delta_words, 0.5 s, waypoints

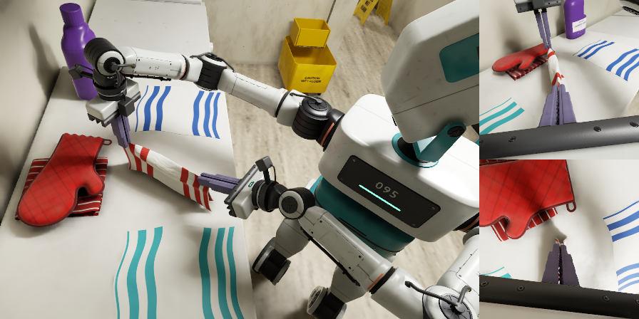R -230 653 568, 0 100 0, 45 0 89, 3. L -6 648 458, -75 46 48, 54 0 84, 3. Camera 765, 10 77 63, 99 -13 0

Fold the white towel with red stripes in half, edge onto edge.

R left 25 up 28 near 29 cw 8 open 3 L left 42 up 27 near 59 cw 3 close 1
